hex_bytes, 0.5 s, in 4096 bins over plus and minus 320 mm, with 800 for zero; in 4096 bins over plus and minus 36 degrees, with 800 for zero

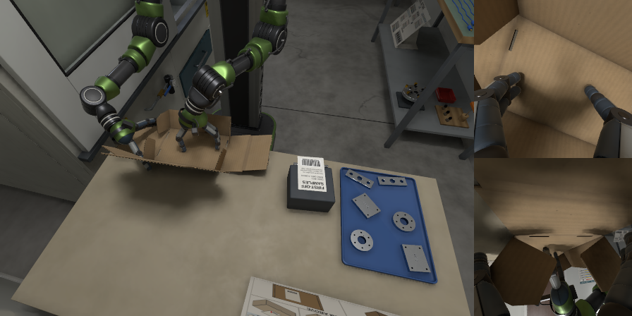R -309 649 526, 74 67 3, -5 0 100, 126, tips 0 -104 126, 12 101 129, -12 102 129. L -156 653 515, 5 98 -21, -99 3 -13, 100, tips 0 59 145, 12 -58 147, -12 -59 146. Base. Camera 1472, -4 82 58, 100 4 0

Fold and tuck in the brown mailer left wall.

7FA86484597386B6F2000800800800800800800800800800800800800800800800364800800800800800800800808808800800800
